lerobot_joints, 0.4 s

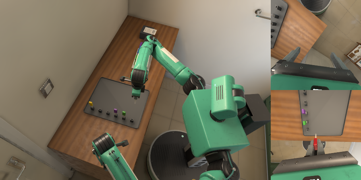R joints 100 56 -76 126 -72 104 86, 433 -237 1066, 0 0 -100, -23 -97 0, 11. L joints 108 29 -91 88 106 -98 60, 617 118 1092, 0 0 -100, 0 100 0, 110. Torso joints 572. Base. Camera 558 349 2052, -11 -54 -84, -99 11 6
{"right_j1.pos": 100.2, "right_j2.pos": 56.4, "right_j3.pos": -76.3, "right_j4.pos": 126.2, "right_j5.pos": -72.4, "right_j6.pos": 104.0, "right_j7.pos": 85.9, "right_grip.pos": 10, "left_j1.pos": 108.5, "left_j2.pos": 28.7, "left_j3.pos": -91.5, "left_j4.pos": 87.6, "left_j5.pos": 105.8, "left_j6.pos": -98.0, "left_j7.pos": 59.8, "left_grip.pos": 100, "t1.pos": 572.4, "forward.pos": 0.0, "left.pos": 0.0, "turn_left.pos": 0.0}

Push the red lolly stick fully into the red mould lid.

{"right_j1.pos": 98.5, "right_j2.pos": 72.7, "right_j3.pos": -71.4, "right_j4.pos": 128.8, "right_j5.pos": -70.8, "right_j6.pos": 109.1, "right_j7.pos": 56.9, "right_grip.pos": 0, "left_j1.pos": 108.4, "left_j2.pos": 28.7, "left_j3.pos": -91.5, "left_j4.pos": 87.5, "left_j5.pos": 105.8, "left_j6.pos": -98.0, "left_j7.pos": 59.8, "left_grip.pos": 100, "t1.pos": 572.4, "forward.pos": 0.0, "left.pos": 0.0, "turn_left.pos": 0.0}
